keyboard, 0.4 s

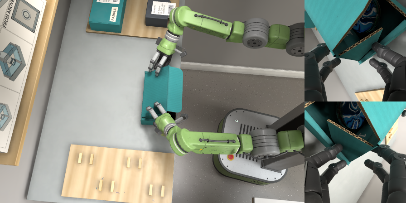R 17 1169 572, -39 70 -60, -38 -71 -59, 46, tips 18 -30 146, 18 31 146, -18 26 146, -18 -26 146. L 11 1169 363, -36 70 61, 36 71 -61, 60, tips 18 38 147, 18 -38 147, -18 -37 147, -18 38 147. Base. Camera 1287, 0 94 34, 100 0 0

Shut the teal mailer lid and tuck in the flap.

R> index 0 1 1 L> x1 thumb 1 1 -1
